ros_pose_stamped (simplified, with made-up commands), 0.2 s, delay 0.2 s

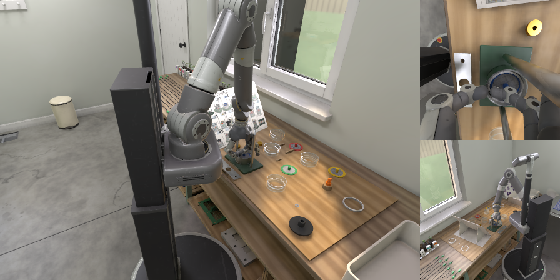R 304 236 66, 0 0 -100, 93 37 0, 2, tips 0 -16 158, 30 96 175, 0 10 160, -30 96 176. Base. Camera 26 -730 780, 12 84 -53, 99 -14 0
pose: {position: {x: 0.3045, y: 0.2362, z: 0.0660}, orientation: {x: -0.560, y: -0.828, z: 0.002, w: 0.001}}
gripper: {position: 0.0025}
thumb: {thumb_x: 0.0000, thumb_y: -0.0155, thumb_z: 0.1577}
index: {index_x: 0.0303, index_y: 0.0961, index_z: 0.1754}
middle: {middle_x: 0.0000, middle_y: 0.0103, middle_z: 0.1598}
ring: {ring_x: -0.0303, ring_y: 0.0965, ring_z: 0.1757}
base: {forward: 0.0000, left: 0.0000, turn_left: 0.000}

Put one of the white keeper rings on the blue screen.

pose: {position: {x: 0.3043, y: 0.2361, z: 0.0659}, orientation: {x: -0.560, y: -0.828, z: 0.002, w: 0.001}}
gripper: {position: 0.0173}
thumb: {thumb_x: 0.0000, thumb_y: -0.0215, thumb_z: 0.1576}
index: {index_x: 0.0303, index_y: 0.1232, index_z: 0.1577}
middle: {middle_x: 0.0000, middle_y: 0.0203, middle_z: 0.1603}
ring: {ring_x: -0.0303, ring_y: 0.1220, ring_z: 0.1595}
